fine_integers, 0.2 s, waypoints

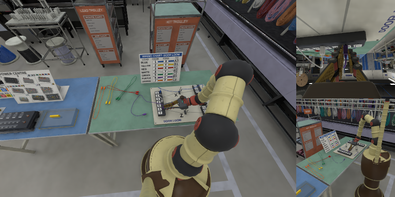R 434 -73 76, 22 82 -53, -96 27 0, 12. Base. Head -13 57. Camera 42 172 895, 53 -12 -84, -22 -98 0
43423,-7313,7647,-13496,17719,7496,1158,0,0,0,-2190,9986

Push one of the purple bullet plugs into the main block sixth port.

43422,-6962,6143,-13554,17810,7466,0,-17,-74,-1,-2236,9978
